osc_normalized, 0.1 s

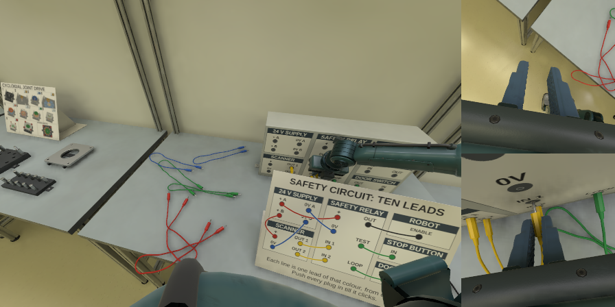R 480 -451 104, 43 -22 -88, -44 -90 0, 11. L 325 417 367, 46 1 -89, 1 -100 0, 25. Base. Head -13 40. Camera 112 -19 586, 75 -17 -64, -22 -98 0

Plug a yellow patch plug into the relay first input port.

[0.011, -0.004, 0.002, 0.000, 0.000, 0.000, 1.00, 0.000, 0.000, 0.000, 0.000, 0.000, 0.000, 0.55, 0.000, 0.000, 0.000, 0.000, 0.000]
